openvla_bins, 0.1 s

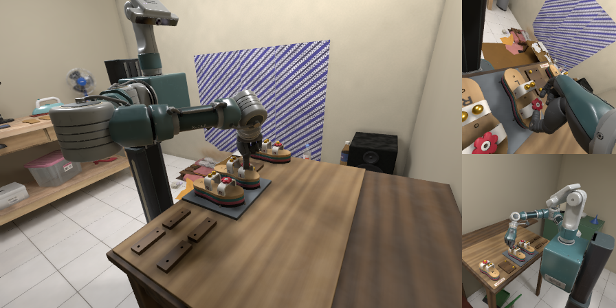R 46 32 690, 10 90 42, 2 -42 91, 19, tips 17 21 107, 17 68 109, 6 44 67, -10 42 60, -22 40 54. Base. Camera 390, -9 -92 -39

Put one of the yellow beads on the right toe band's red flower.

131 120 137 128 121 125 58 128 130 128 128 125 128 128 128 130 128 128 130 128 128 130 128 128 128
